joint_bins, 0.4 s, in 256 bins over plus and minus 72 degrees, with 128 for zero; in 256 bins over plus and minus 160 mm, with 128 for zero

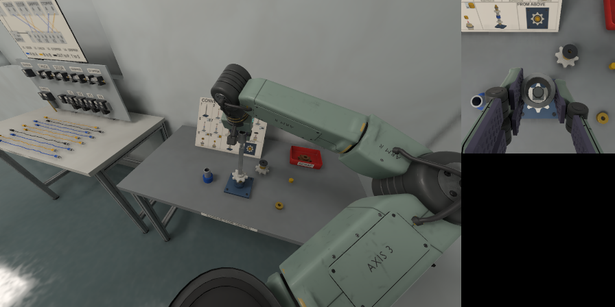R joints 72 109 -64 121 -92 92 -106, 704 -81 294, 51 -20 -84, -37 -93 0, 31. Torso joints 605. Base. Camera 241 -6 604, 76 -5 -65, -7 -100 0

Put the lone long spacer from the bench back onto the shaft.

129 122 119 136 118 124 133 49 127 128 128 128
